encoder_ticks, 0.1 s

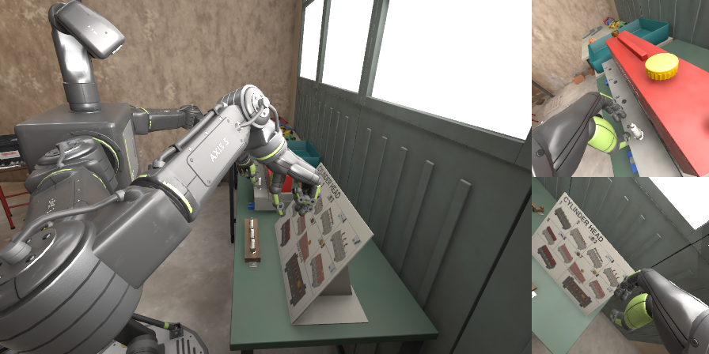R joints 103 81 -77 125 81 -84 44, 413 -324 1136, -1 0 -100, 100 1 -1, 25, tips 15 27 124, 24 67 126, 6 67 125, -10 40 66, -21 39 60. L joints 84 43 -101 105 47 -97 145, 522 259 922, 25 -7 -96, -26 -96 0, 27, tips 15 -28 124, 24 -70 125, 7 -69 126, -10 -40 66, -21 -39 60. Torso joints 448. Base. Camera 203 -732 1403, 32 86 -40, 94 -34 3
3222,2965,1173,3467,2972,1095,2546,25,15,27,124,24,67,126,6,67,125,-10,40,66,-21,39,60,3002,2538,904,3244,2587,942,3700,27,15,-28,124,24,-70,125,7,-69,126,-10,-40,66,-21,-39,60,448,0,0,2048

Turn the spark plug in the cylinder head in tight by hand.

3222,2965,1174,3468,2971,1094,2548,25,15,27,124,24,67,126,6,67,125,-10,40,66,-21,39,60,3004,2509,898,3255,2598,920,3734,29,15,-25,124,24,-70,125,6,-70,125,-10,-40,66,-21,-39,59,449,0,0,2048
